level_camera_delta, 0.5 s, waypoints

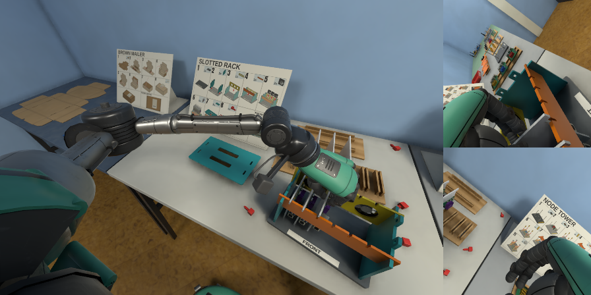R 464 161 32, 0 100 0, 45 0 89, 12, tips 15 34 125, 24 60 126, 6 61 125, -10 40 66, -21 39 60. L 216 359 199, 30 94 16, -78 15 61, 0, tips 14 -40 124, 23 -52 126, 6 -54 125, -10 -43 56, -22 -42 51. Base. Head 28 37. Camera 1289, -4 69 72, 100 6 0

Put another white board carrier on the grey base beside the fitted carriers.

R500500500500500500501t500500500i499500500m500500500r500500500l500500500 L500511499t502487495i498508497m500506498r500501500l500500500
